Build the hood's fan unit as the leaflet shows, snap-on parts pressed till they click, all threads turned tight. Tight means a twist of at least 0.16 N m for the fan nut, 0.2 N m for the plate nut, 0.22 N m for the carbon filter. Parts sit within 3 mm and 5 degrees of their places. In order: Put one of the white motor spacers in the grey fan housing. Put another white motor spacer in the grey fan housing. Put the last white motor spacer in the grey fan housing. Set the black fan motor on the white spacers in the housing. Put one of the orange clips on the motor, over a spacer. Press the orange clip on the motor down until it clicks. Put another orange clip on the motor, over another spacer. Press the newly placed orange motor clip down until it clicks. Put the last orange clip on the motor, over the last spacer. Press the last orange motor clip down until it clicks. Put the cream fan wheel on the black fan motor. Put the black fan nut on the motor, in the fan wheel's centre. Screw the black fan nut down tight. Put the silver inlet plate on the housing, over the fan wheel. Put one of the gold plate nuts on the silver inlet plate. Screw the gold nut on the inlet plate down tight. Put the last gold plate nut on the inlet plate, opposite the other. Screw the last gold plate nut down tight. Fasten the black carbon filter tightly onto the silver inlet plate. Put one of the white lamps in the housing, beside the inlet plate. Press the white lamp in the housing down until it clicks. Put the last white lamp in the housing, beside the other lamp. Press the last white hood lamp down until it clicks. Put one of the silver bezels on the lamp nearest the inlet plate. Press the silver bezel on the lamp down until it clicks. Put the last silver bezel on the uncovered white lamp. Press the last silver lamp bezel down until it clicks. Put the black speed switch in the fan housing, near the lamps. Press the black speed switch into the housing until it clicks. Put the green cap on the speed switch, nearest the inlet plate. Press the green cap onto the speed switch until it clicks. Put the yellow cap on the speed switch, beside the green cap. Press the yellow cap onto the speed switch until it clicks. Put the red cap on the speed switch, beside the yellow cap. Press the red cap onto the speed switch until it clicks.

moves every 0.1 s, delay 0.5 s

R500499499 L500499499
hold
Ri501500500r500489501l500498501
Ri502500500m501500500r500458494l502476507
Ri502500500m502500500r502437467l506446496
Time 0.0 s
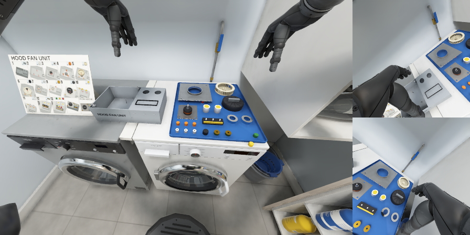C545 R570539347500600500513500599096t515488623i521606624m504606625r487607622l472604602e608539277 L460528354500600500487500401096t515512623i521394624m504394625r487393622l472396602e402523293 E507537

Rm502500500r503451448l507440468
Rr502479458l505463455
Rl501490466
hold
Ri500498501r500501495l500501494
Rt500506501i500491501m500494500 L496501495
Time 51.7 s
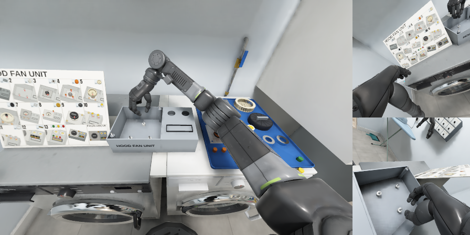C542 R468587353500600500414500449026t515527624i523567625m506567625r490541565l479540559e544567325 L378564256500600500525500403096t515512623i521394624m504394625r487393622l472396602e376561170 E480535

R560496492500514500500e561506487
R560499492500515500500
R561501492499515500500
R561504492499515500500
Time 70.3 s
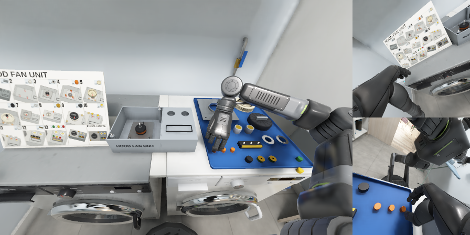C542 R546602319500600500465500406023t515528625i524566626m506566626r490540566l479539560e613555300 L378564256500600500525500403096t515512623i521394624m504394625r487393622l472396602e375561170 E480535

Re496480499
Re495479499
Re495481499
hold
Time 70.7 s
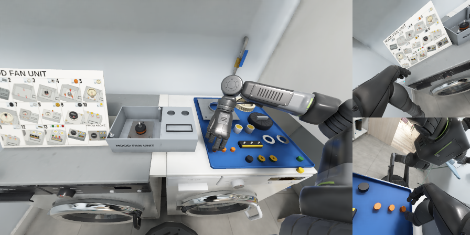C542 R546602319500600500465500406023t515528625i524566626m506566626r490540566l479539560e612548300 L378565256500600500525500403096t515512623i521394624m504394625r487393622l472396602e375562170 E480535

hold
hold
hold
R502505500
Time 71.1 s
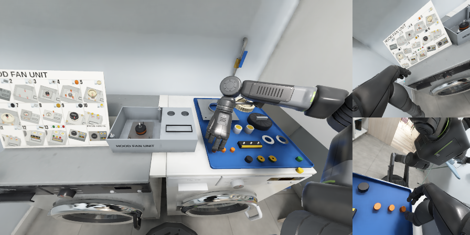C542 R546601319500600500465500406023t515528625i524566626m506566626r490540566l479539560e611540299 L378564256500600500525500403096t515512623i521394624m504394625r487393622l472396602e375562170 E480535

R502510500
R502516500e502512502
R501517500e501514503
R501516500e502513502
R501511500t500504500i500496500m500497500e501508501
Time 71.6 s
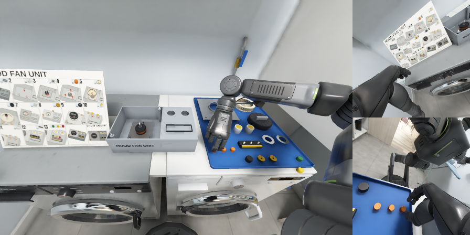C542 R546602319500600500465500406023t515528625i524566626m506566626r490540566l479539560e611539299 L378564256500600500525500403096t515512623i521394624m504394625r487393622l472396602e375562170 E480535

R500506500t500506500i500493500m500494500e501507501
R500504500e501507501
Rt500505500i500493500m500494500
Rt499500500i500493500m500499500
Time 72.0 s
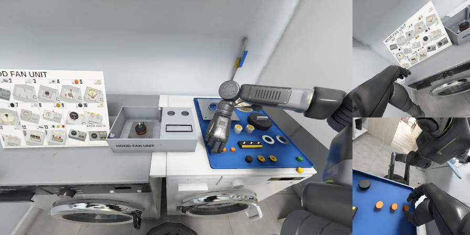C542 R547608319500600500465500406023t515528625i524566626m506566626r490540566l479539560e611544300 L378564256500600500525500403096t515512623i521394624m504394625r487393622l472396602e375562170 E480535

Rt500502499i500497499m500498499
Rt500508498i499498498m500497498r500500498l500500498
Rt501509497r500500497l501500497
Rt501507498m500498499r500500497
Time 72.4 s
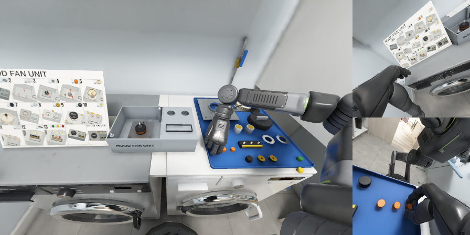C542 R547610319500600500465500406013t515532625i524560626m506560626r490540566l479539560e612546300 L378564256500600500525500403096t515512623i521394624m504394625r487393622l472396602e375562170 E480535

Rm500497499r500500497l501500497
Rt501504499i499497499r500500497
hold
R501495500t500505499r500501498l500501499
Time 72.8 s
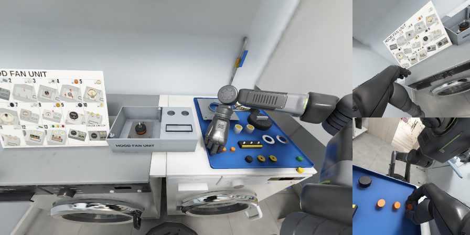C542 R547610319500600500465500406011t515533625i524557626m506559625r490540565l479539559e612546300 L378564256500600500525500403096t515512623i521394624m504394625r487393622l472396602e375562170 E480535

R501487500l500501499
R500474500l500501499
R499463500t500506498r499501499l500501499
R496457500500502500500
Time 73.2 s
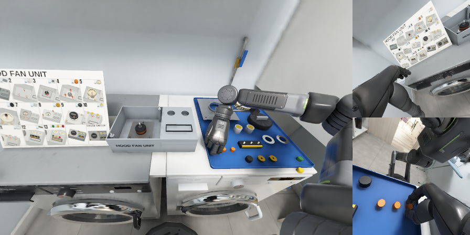C542 R547610319500600500465500406011t516533624i524558625m506560626r490540561l479539556e612546300 L378564256500600500525500403096t515512623i521394624m504394625r487393622l472396602e375562170 E480535

R491458501500505500500t500507498m500496498r500501499l500500499e496486500
R482463502500509500500i500496499r500501498e492483503
R473469503500513500500l500500499
R465477504500516500500
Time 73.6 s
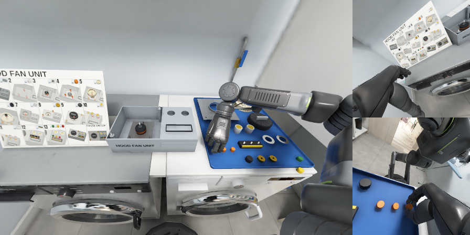C542 R547604319500600500465500406011t515533624i523558625m506559626r490541560l479540554e612544299 L378564256500600500525500403096t515512623i521394624m504394625r487393622l472396602e375562170 E480535

R461483504500519500500t501507498
R459487505500520500500
R458488505500521500500e484485508
R458490505500521501500e482484508
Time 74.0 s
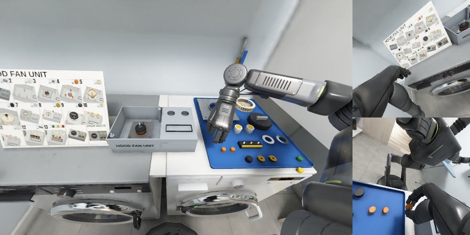C542 R542589320500600500457500410010t515533624i524557625m506559625r490542558l478541553e610539300 L378564256500600500525500403096t515512623i521394624m504394625r487393622l472396602e375562170 E480535

R458492504500521501500e483485507
R458495504500521501500e483492509
R459497504500521501500e482495510
R459501505500521501500
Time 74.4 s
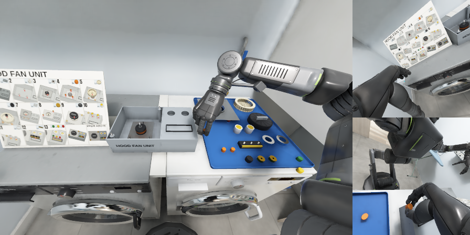C542 R527582321501600500436501423010t516533624i524557625m506559625r490542558l478541553e603534304 L378564256500600500525500403096t515512623i521394624m504394625r487393622l472396602e375562170 E480535

R458502505501521501500
R458505504501521501500
R458508504500521501500
R459511505500521500500e469482506
